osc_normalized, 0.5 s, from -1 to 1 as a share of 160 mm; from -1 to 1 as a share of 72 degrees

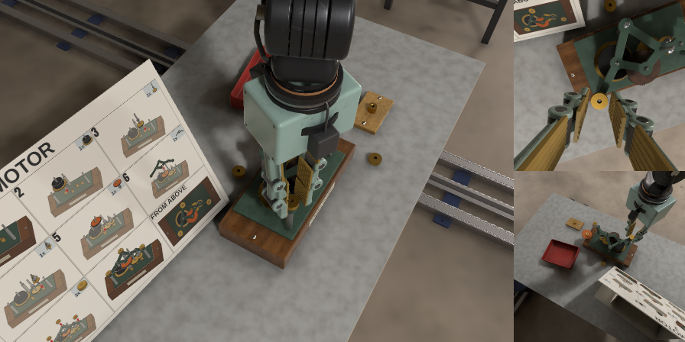R 898 393 146, 0 0 -100, -88 47 0, 32. Camera 1309 573 834, -50 -30 -81, -51 86 0

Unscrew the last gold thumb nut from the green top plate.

[0.000, 0.000, -0.002, 0.000, 0.000, -0.142, 0.78]
